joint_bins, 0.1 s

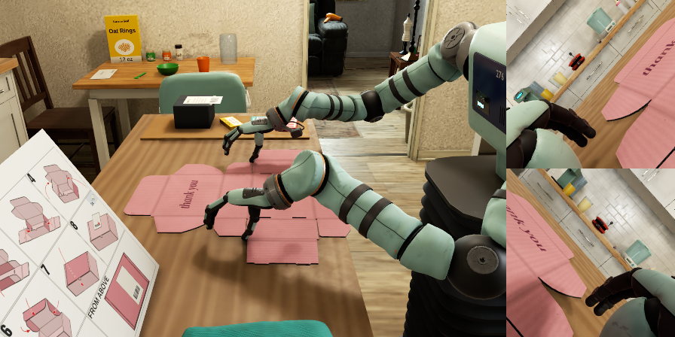R joints 43 37 -30 98 32 -71 63, 634 -175 885, 38 3 -93, 92 8 38, 56, tips 11 7 105, 18 76 105, 4 75 105. L joints 44 36 -29 97 31 -70 62, 638 177 885, 38 -3 -92, -92 8 -38, 57, tips 12 -6 105, 17 -76 106, 4 -76 105. Torso joints 221. Base. Camera 565 925 1363, 3 -90 -42, -100 -2 -2

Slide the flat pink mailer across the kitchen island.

122 130 128 139 127 122 133 212 128 128 128 128 128 128 128 128 128 122 130 128 139 128 122 133 207 128 129 128 128 128 128 128 128 128 128 128 128 128
